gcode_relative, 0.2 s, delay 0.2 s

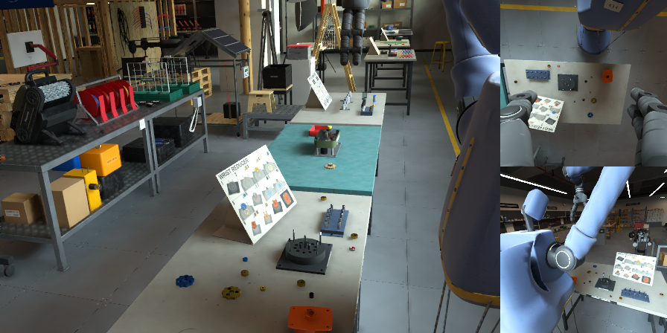R 420 -150 730, 0 0 -100, 0 100 0, 152, tips 0 -90 177, 15 88 178, -15 88 178. Base. Camera 282 1134 871, 31 -89 -33, -95 -31 -5

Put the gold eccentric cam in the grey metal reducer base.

G91 G1 X13.9 Y4.6 Z-23.1 A-0.2 B0.2 C1.3 S121.9
M100 (thumb) 0.0 6.0 0.3
M100 (index) 0.0 -10.3 0.4
M100 (middle) 0.0 -10.3 0.4
